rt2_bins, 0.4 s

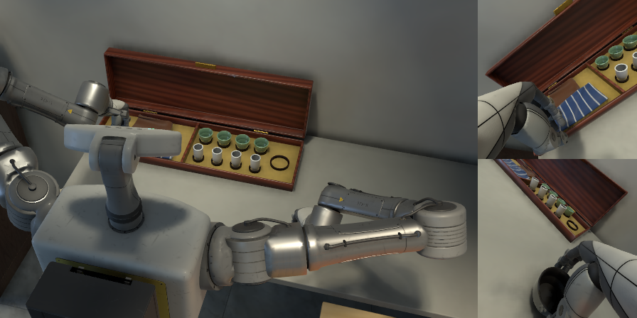R 449 -314 40, 0 1 -100, 94 35 0, 83, tips 11 1 134, 25 101 135, 7 100 135, -11 43 71. L 610 285 163, -9 0 -100, -100 -1 9, 9, tips 17 -38 135, 24 -63 135, 6 -63 136, -11 -64 132. Base. Camera -555 -356 1382, 68 16 -72, 24 -97 2

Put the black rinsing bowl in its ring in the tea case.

0 128 128 128 128 128 128 85 129 133 128 128 123 128 128 123 128 128 128 128 128 128 128 128 128 128 233 128 128 128 128 128 128 128 128 128 128 128 128 128 128 128
